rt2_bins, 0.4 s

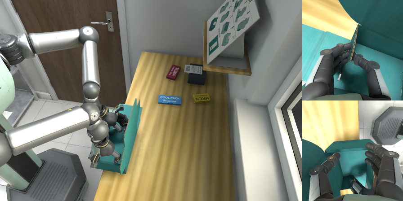R 593 7 913, 0 -1 -100, -100 -9 1, 64, tips 0 -42 145, 23 40 147, 0 40 146, -23 40 147. L 597 224 846, 63 11 -76, 34 -93 14, 0, tips 0 1 142, 23 -10 145, 0 -15 146, -23 -19 146. Base. Camera 888 -352 1810, -17 63 -76, 96 27 1

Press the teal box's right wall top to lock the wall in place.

0 128 128 123 128 128 128 124 128 128 128 128 128 128 128 128 128 128 128 128 128 128 128 128 128 128 255 128 128 128 128 128 128 128 128 128 128 128 128 128 128 128
